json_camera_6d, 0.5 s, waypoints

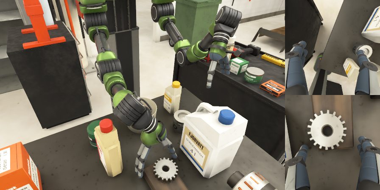R 51 236 663, 13 94 31, -88 25 -41, 126, tips 0 -75 146, 12 74 147, -12 74 147. L 318 -74 804, 16 87 47, -70 44 -57, 126, tips 0 75 145, 12 -74 147, -12 -74 147. Camera 1601, -1 -80 -61
{"right": {"position": [0.051, 0.236, 0.663], "rotation": [0.462, 0.220, -0.859, -0.878, 0.250, -0.408], "gripper": 0.126, "thumb": [0.000, -0.075, 0.146], "index": [0.012, 0.074, 0.147], "middle": [-0.012, 0.074, 0.147]}, "left": {"position": [0.318, -0.074, 0.804], "rotation": [0.697, 0.240, -0.676, -0.699, 0.438, -0.566], "gripper": 0.126, "thumb": [0.000, 0.075, 0.145], "index": [0.012, -0.074, 0.147], "middle": [-0.012, -0.074, 0.147]}}

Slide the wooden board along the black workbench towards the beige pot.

{"right": {"position": [0.051, 0.247, 0.672], "rotation": [0.463, 0.222, -0.858, -0.878, 0.250, -0.408], "gripper": 0.126, "thumb": [0.000, -0.075, 0.146], "index": [0.012, 0.074, 0.147], "middle": [-0.012, 0.074, 0.147]}, "left": {"position": [0.319, -0.074, 0.804], "rotation": [0.697, 0.240, -0.675, -0.699, 0.438, -0.566], "gripper": 0.126, "thumb": [0.000, 0.075, 0.145], "index": [0.012, -0.074, 0.147], "middle": [-0.012, -0.074, 0.147]}}
